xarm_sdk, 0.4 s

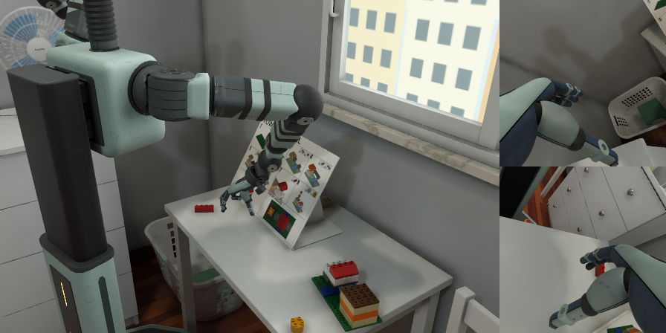R 342 -135 73, 0 0 -100, -40 91 0, 78, tips 13 -6 105, 20 84 105, 5 85 105, -8 34 55. L 277 388 466, 0 0 -100, -100 0 0, 81, tips 13 10 103, 18 -89 104, 3 -90 105, -11 -90 102. Base. Camera -512 -960 792, 67 60 -43, 67 -75 -1
right.set_servo_cartesian([342.0, -135.0, 73.5, 179.8, 0.0, -156.1])
right.set_gripper_position(823)
right.move_thumb(12.5, -6.2, 104.6)
right.move_index(19.8, 84.3, 105.1)
right.move_middle(5.0, 84.7, 105.3)
right.move_ring(-8.2, 33.6, 55.2)
left.set_servo_cartesian([277.1, 387.6, 466.3, 179.9, 0.0, -90.0])
left.set_gripper_position(850)
left.move_thumb(12.6, 10.3, 103.3)
left.move_index(17.7, -89.0, 104.3)
left.move_middle(3.3, -89.5, 105.2)
left.move_ring(-10.5, -90.1, 102.1)
base.move(0.0, 0.0, 0.0)

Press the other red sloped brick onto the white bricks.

right.set_servo_cartesian([355.9, -19.8, 58.5, 179.8, -0.1, -141.7])
right.move_thumb(12.6, -6.2, 104.6)
right.move_index(20.2, 84.5, 105.8)
right.move_middle(5.0, 84.9, 105.2)
right.move_ring(-8.2, 34.0, 55.0)
left.set_servo_cartesian([276.8, 388.4, 466.1, 179.9, 0.0, -90.0])
